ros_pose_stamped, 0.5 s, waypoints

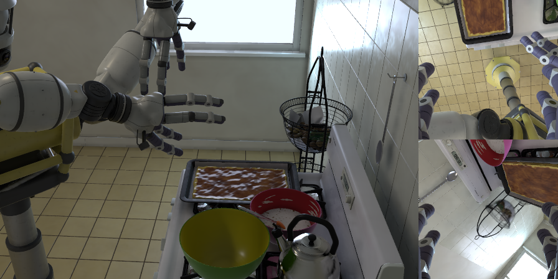R 483 466 373, 24 86 -44, -68 -18 -71, 202, tips 29 -117 235, 29 117 235, -29 117 235, -29 -117 235. L 253 512 466, 0 0 -100, 61 -79 0, 202, tips 29 117 235, 29 -117 235, -29 -117 235, -29 117 235. Camera 1507 -308 1038, -68 55 -48, 63 77 -1
right_pose: {position: {x: 0.4834, y: 0.4662, z: 0.3725}, orientation: {x: -0.760, y: 0.379, z: 0.100, w: 0.518}}
right_gripper: {position: 0.2017}
right_thumb: {thumb_x: 0.0295, thumb_y: -0.1167, thumb_z: 0.2346}
right_index: {index_x: 0.0295, index_y: 0.1165, index_z: 0.2347}
right_middle: {middle_x: -0.0295, middle_y: 0.1165, middle_z: 0.2347}
right_ring: {ring_x: -0.0295, ring_y: -0.1165, ring_z: 0.2347}
left_pose: {position: {x: 0.2525, y: 0.5121, z: 0.4658}, orientation: {x: -0.946, y: -0.324, z: 0.000, w: 0.000}}
left_gripper: {position: 0.2017}
left_thumb: {thumb_x: 0.0295, thumb_y: 0.1168, thumb_z: 0.2346}
left_index: {index_x: 0.0295, index_y: -0.1167, index_z: 0.2346}
left_middle: {middle_x: -0.0295, middle_y: -0.1168, middle_z: 0.2346}
left_ring: {ring_x: -0.0295, ring_y: 0.1168, ring_z: 0.2345}

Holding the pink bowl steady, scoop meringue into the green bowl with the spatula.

right_pose: {position: {x: 0.4982, y: 0.4226, z: 0.3428}, orientation: {x: -0.829, y: 0.346, z: -0.080, w: 0.433}}
right_thumb: {thumb_x: 0.0295, thumb_y: -0.1166, thumb_z: 0.2347}
right_index: {index_x: 0.0295, index_y: 0.1163, index_z: 0.2347}
right_middle: {middle_x: -0.0295, middle_y: 0.1163, middle_z: 0.2347}
right_ring: {ring_x: -0.0295, ring_y: -0.1163, ring_z: 0.2347}
left_pose: {position: {x: 0.2525, y: 0.5122, z: 0.4658}, orientation: {x: -0.946, y: -0.324, z: 0.000, w: 0.000}}
